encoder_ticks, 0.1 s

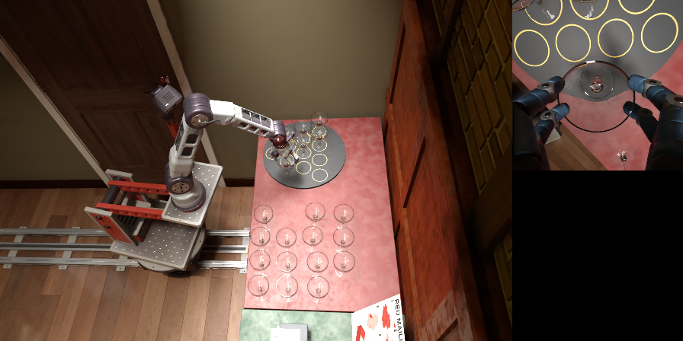R joints -29 20 115 7 39 46, 741 259 145, 5 12 -99, 92 -38 0, 74, tips 19 -46 147, 18 43 146, -18 41 146, -18 -46 146. Torso joints 312. Base. Camera 1168 -876 1852, -27 50 -82, 95 28 -13
1721,2281,3361,2132,2488,2567,74,19,-46,147,18,43,146,-18,41,146,-18,-46,146,312,0,0,2048

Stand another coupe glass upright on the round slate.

1657,2299,3333,2136,2492,2589,59,19,-38,147,18,28,145,-18,25,144,-18,-27,145,312,0,0,2048
